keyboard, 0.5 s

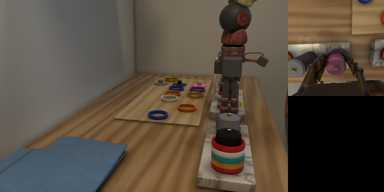R 244 298 823, 0 100 0, 27 0 96, 71. Base. Camera 372, 0 27 96, 100 1 0

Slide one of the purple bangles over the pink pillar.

> d1 f14 w1 x7
